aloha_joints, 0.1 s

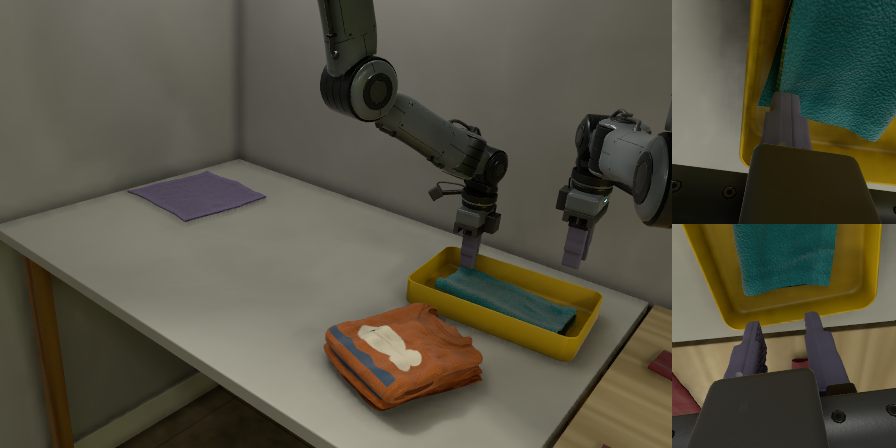R joints -12 6 -23 100 -5 -87 -61, 323 -115 156, 0 0 -100, 100 -1 0, 34. L joints 7 -4 -20 59 2 -68 -72, 403 100 40, -3 0 -100, -100 0 3, 0. Torso joints 708. Base. Camera -715 -302 612, 77 50 -40, 57 -82 6
[0.120, -0.070, -0.348, 1.030, 0.040, -1.192, -1.251, 0.00, -0.209, 0.097, -0.409, 1.751, -0.079, -1.523, -1.065, 0.36, 0.708, 0.000, 0.000, 0.000]

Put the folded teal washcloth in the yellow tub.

[0.137, -0.073, -0.356, 0.986, 0.045, -1.156, -1.246, 0.00, -0.209, 0.097, -0.409, 1.751, -0.079, -1.523, -1.065, 0.36, 0.708, 0.000, 0.000, 0.000]
